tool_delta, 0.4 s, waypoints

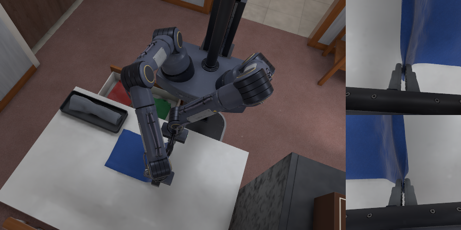R -12 1045 251, -2 100 7, 95 4 -32, 4. L 43 1045 418, -6 100 -4, -95 -4 32, 7. Base. Camera 1940, 4 88 47, 100 -5 0

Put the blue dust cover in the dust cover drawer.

R523410376494500531502 L498542374504500531501 B500500500
